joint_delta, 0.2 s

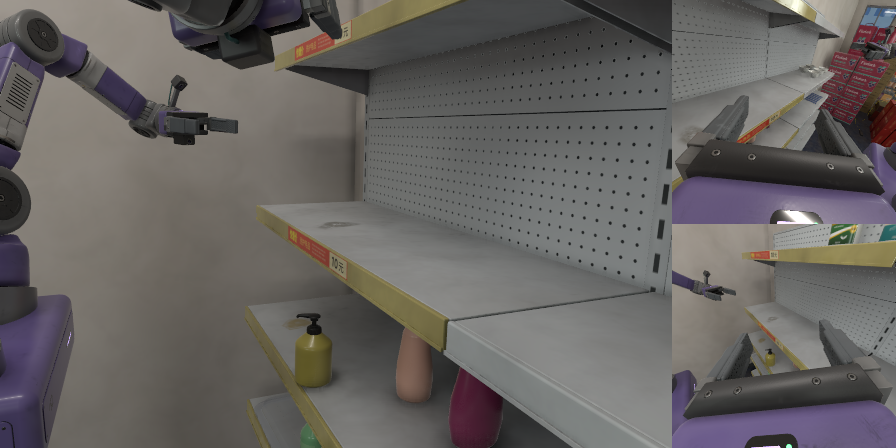R joints 20 -5 -18 103 68 88 58, 393 -282 623, 56 83 -7, 82 -53 20, 94. L joints 45 10 0 99 67 92 56, 422 324 538, 54 -84 -7, -84 -54 -2, 94. Torso joints 263. Camera 256 -774 534, 37 91 -18, 93 -37 1

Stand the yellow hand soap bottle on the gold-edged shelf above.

hold
